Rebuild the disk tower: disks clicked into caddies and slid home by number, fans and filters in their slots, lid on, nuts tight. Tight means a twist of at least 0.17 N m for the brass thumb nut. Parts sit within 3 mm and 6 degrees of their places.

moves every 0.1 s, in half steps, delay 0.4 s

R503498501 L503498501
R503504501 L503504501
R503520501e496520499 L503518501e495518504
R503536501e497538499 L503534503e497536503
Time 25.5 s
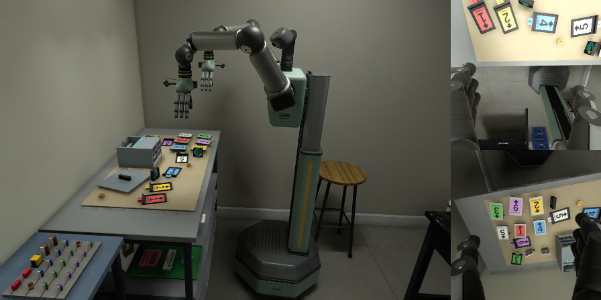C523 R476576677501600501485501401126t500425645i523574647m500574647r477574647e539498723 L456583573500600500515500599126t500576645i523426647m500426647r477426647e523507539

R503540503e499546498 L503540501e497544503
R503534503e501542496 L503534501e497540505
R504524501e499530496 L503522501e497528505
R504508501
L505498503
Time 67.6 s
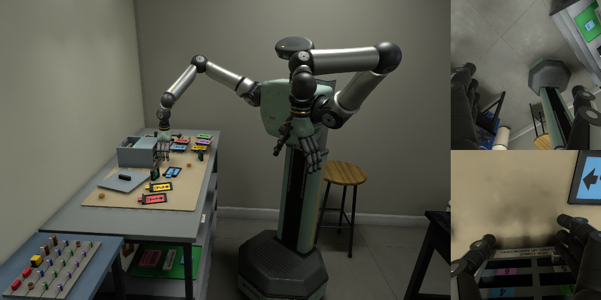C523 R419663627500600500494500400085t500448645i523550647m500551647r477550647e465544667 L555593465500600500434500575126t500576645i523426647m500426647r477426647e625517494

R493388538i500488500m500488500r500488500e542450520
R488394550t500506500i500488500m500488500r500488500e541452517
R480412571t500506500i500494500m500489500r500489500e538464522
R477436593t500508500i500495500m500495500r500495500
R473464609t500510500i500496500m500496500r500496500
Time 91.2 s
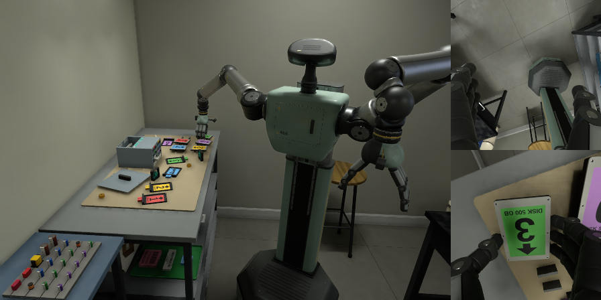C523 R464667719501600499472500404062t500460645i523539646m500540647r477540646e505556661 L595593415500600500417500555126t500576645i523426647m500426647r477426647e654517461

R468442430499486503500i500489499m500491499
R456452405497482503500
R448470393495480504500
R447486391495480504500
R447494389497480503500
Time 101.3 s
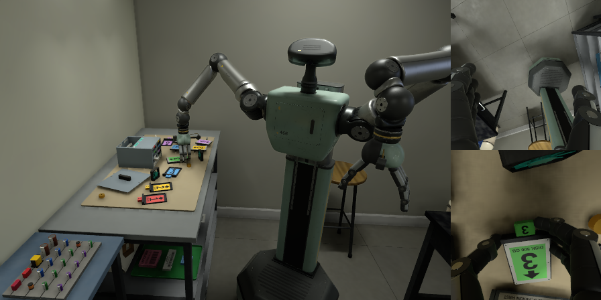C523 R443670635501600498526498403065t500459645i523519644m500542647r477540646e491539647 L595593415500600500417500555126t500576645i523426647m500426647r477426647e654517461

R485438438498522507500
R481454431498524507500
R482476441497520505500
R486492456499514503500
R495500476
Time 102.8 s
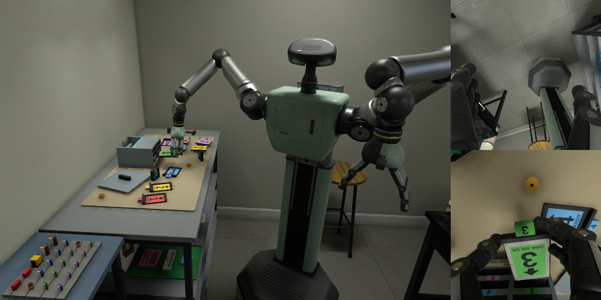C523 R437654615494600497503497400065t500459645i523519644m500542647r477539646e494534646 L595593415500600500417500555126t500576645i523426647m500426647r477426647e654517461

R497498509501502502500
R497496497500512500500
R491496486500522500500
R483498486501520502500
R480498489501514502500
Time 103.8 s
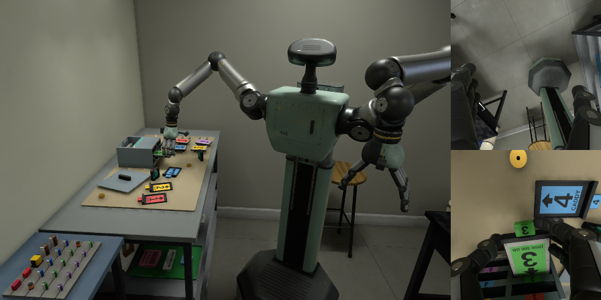C523 R428654613493600496491496400065t500459645i523519644m500542647r477539646e488538644 L595593414500600500417500555126t500576645i523426647m500426647r477426647e654517461

R498496501
R482498502
R463500503
R455500504
R457500503
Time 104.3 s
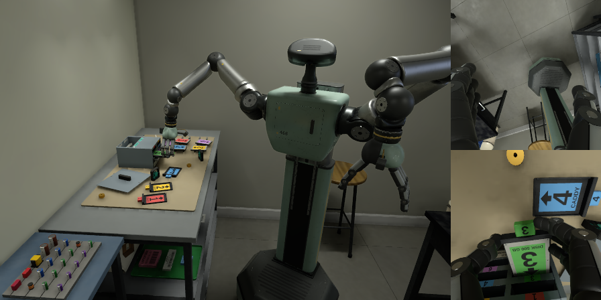C523 R427654613493600496490496401065t500459645i523519644m500542647r477539646e488538644 L595593415500600500417500555126t500576645i523426647m500426647r477426647e654517461

R475500501
Ri500491496
hold
hold
R500498500t500527494i500493498m500479497r500483498
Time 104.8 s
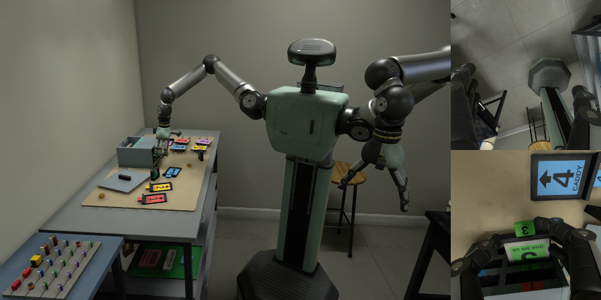C523 R418654613494600496490496401065t500459645i523519644m500542647r477539646e482542641 L595593415500600500417500555126t500576645i523426647m500426647r477426647e654517461

R496498501t500509499i500498500m500493500r500494500
R498498501500498500500t500499500i500500501m500501500r500501500
Ri500501500
R503496501500500500500m500501500r500501500
R504498501t500499500i500501500m500501500r500501500
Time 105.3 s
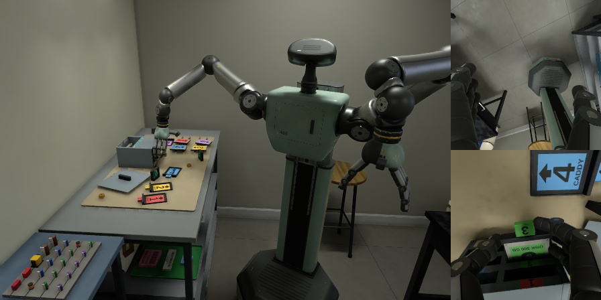C523 R417655613493600497490496401065t500458645i523519644m500542647r477539646e481542641 L595593415500600500417500555126t500576645i523426647m500426647r477426647e654517461

R514502498504496492500t500498500i500503500m500503500r500503500
R526506496506490486500t500494500i500510501m500507500r500507500
R542506493505492490500t500490500i500518502m500509500r500511500
R556502491i500522502m500508499r500510500
R566498509t500495500i500521501m500504499r500505500
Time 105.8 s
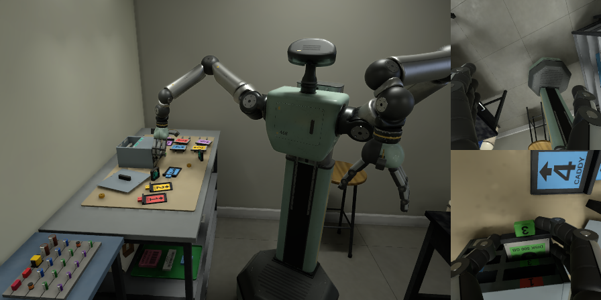C523 R416655613494600497490496401071t500456645i523520644m500544647r477542647e480542641 L595593415500600500417500555126t500576645i523426647m500426647r477426647e654517461

R564498530t500499500i500515500r500500499
R545498551m500499500r500498500
R521498561499500498500m500498500
R500498546
R486498528m500498500
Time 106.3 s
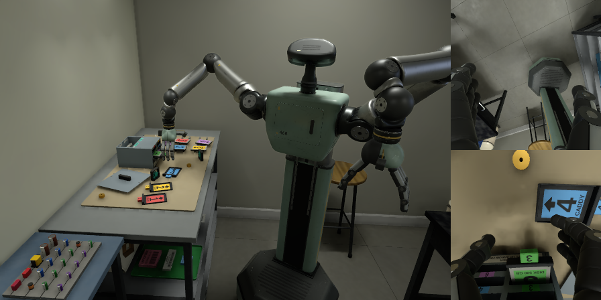C523 R430656614500600500495500400088t500447645i523544647m500553647r477552647e483539641 L595593415500600500417500555126t500576645i523426647m500426647r477426647e654517461

R471498513
R458498507
R455498504
R461498504
R477496501
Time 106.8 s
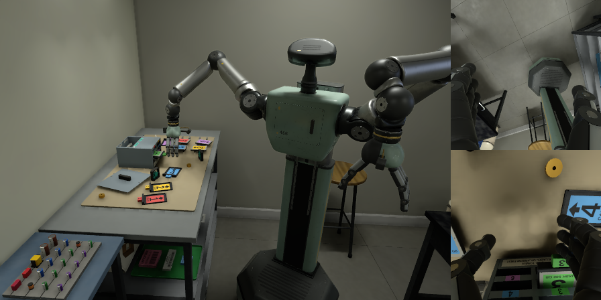C523 R431656625501600500495500400086t500448645i523550646m500551646r477551647e489537644 L595593415500600500417500555126t500576645i523426647m500426647r477426647e654517461

R491496499
R498498501
R497498505
R493498504
R490498501
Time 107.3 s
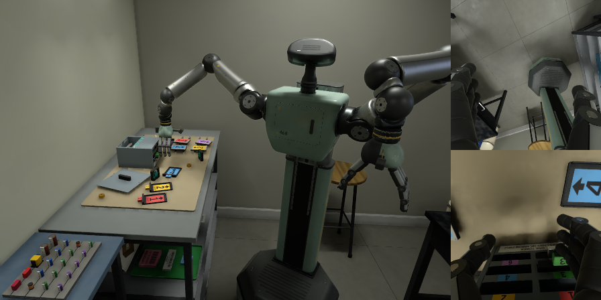C523 R421656626501600500495500400085t500448645i523550646m500551646r477551647e482540641 L594593415500600500417500555126t500576645i523426647m500426647r477426647e654517461

R491498499
hold
hold
R520496511500486500500t500502500i500499500m500498500r500498500
R537494526500468500500t500503500i500498500r500499500
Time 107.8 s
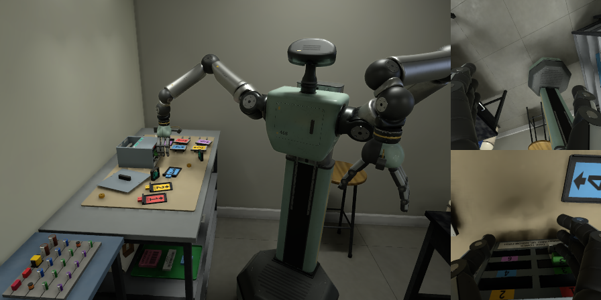C523 R419656626501600500495500400085t500448645i523550646m500551646r477551647e481541640 L595593415500600500417500555126t500576645i523426647m500426647r477426647e654517461

R535490552498442501500t500508500i500495500m500496500r500496500
R524488572498418501500t500513500i500493500m500494500r500494500
R517488581500406500500t500500501i500499500m500499500r500499500
R515488581501402502500t500496500i500503500m500501500
R515490581501402502500r500503500
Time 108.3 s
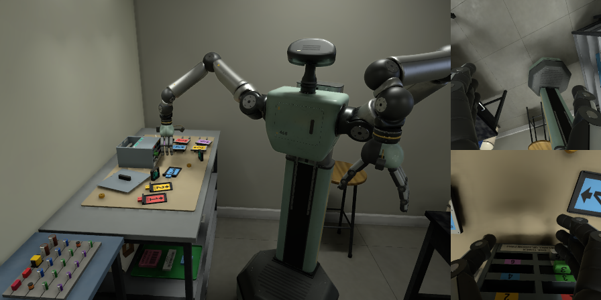C523 R423655630501600500512500401083t500449645i523549646m500549646r477549647e483538641 L594593415500600500417500555126t500576645i523426647m500426647r477426647e654517461

R515490583500402500500
R515492583500402500500i500501500
R515494583500404500500
R515496581500404500500
R515498581501404502500
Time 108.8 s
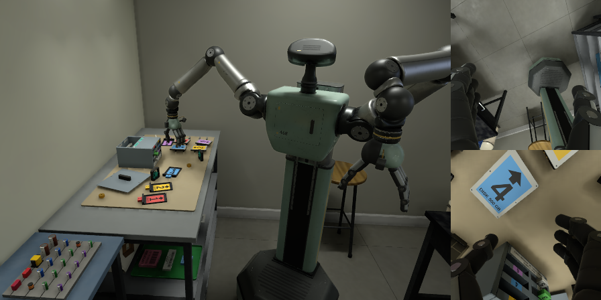C523 R427653652501600499585499448079t500451645i523548646m500548646r477548647e486531637 L595593415500600500417500555126t500576645i523426647m500426647r477426647e654517461

R516502579501404502500
R517504581501402502500
R514512577500402500500
R512520574500404500500
R512530559500416500500
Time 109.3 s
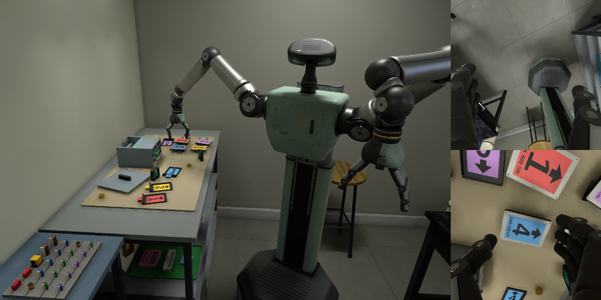C523 R430652675501600499593499536080t500450645i523548646m500548646r477548647e482531634 L595593415500600500417500555126t500576645i523426647m500426647r477426647e654517461

R510532545501430502500
R505520524501460502500
R504504507501486502500
hold
hold
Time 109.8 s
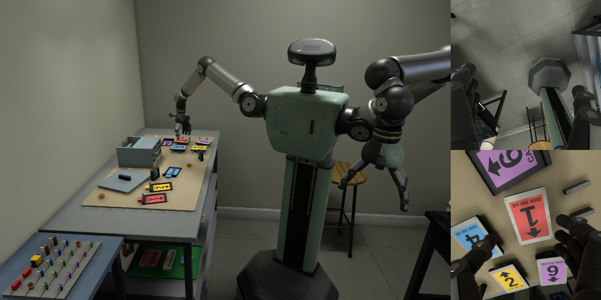C523 R433658693502600499534500594080t500450645i523548646m500548646r477548647e476543637 L595593415500600500417500555126t500576645i523426647m500426647r477426647e654517461

R503512501
R501526502500502500500
R501532502
R503528501
R504516499
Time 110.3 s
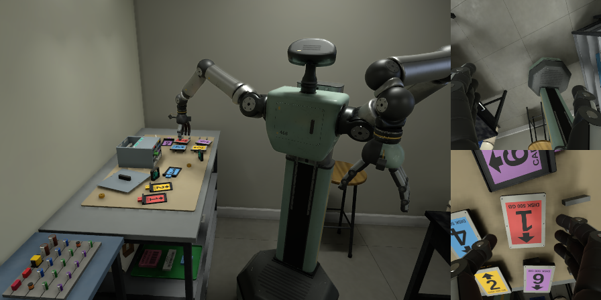C523 R434660695501600500522500598080t500450645i523548646m500548646r477548647e475547639 L595593414500600500417500555126t500576645i523426647m500426647r477426647e654517461

hold
hold
hold
Rt500503500i500498500m500498500r500498500
Rt500506500i500494500m500494500r500495500
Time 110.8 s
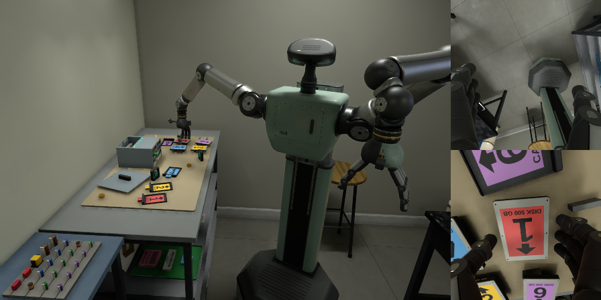C523 R434667696501600499523500597080t500450645i523548646m500548646r477548647e474551640 L595593415500600500417500555126t500576645i523426647m500426647r477426647e654517461

Rt500509500i500491500m500491500r500491500
Rt500511500i500489500m500489500r500489500
Rt500509500i500488500m500488500r500488500
Rt500508500i500495500m500495500r500495500
Rt500502500i500499500m500499500r500499500
Rt500510499i500498500m500498500r500498500
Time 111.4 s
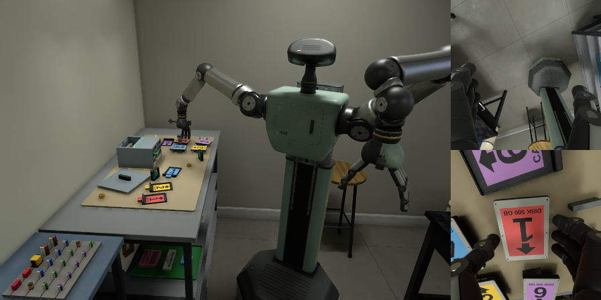C523 R434667696501600500523500597069t500455645i523543646m500542646r477543647e474551640 L595593415500600500417500555126t500576645i523426647m500426647r477426647e654517461

Rt500516497i500494499m500494499r500494499
Rt500518497i500492499m500492499r500492499
R502494499t500518497i500490499m500490499r500490499
R499474496
R497446490502498499500
R488416476502494499500e508438472
R481398458502492499500
R478398442502492499500
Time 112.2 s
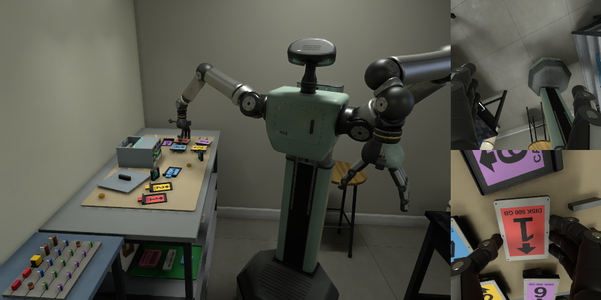C523 R434667695501600499523500597061t500459645i523538647m500538647r477538647e474551640 L595593415500600500417500555126t500576645i523426647m500426647r477426647e654517461

R477406427501490497500
R482428409501490497500
R488452393499490498500
R494474385499490498500
R496488380501490497500
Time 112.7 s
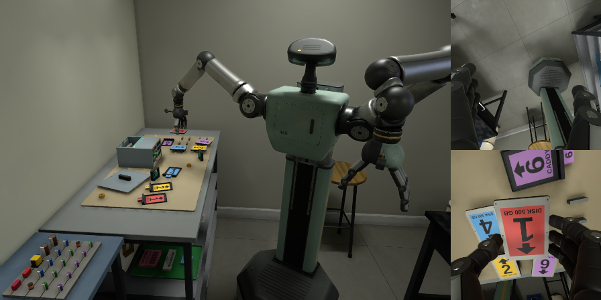C523 R429645687501600502518498598061t500459645i523538647m500538647r477538647e476534630 L595593415500600500417500555126t500576645i523426647m500426647r477426647e654517461

R497496377501490497500
R499498381499492498500
R500498398499492498500
R499498416499494498500e521480487
R499498423500494500500e538480534
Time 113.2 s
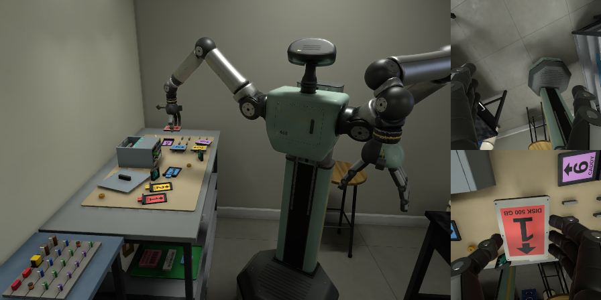C523 R426634658503600504508496600061t500459645i523538647m500538647r477538647e476519609 L595593415500600500417500555126t500576645i523426647m500426647r477426647e654517461

R501498408500494500500e537484545
R500498391499492498500e521496533
R500502379501492497500e503508530
R504510377501492497500e489522533
R507518381501490497500e473536536
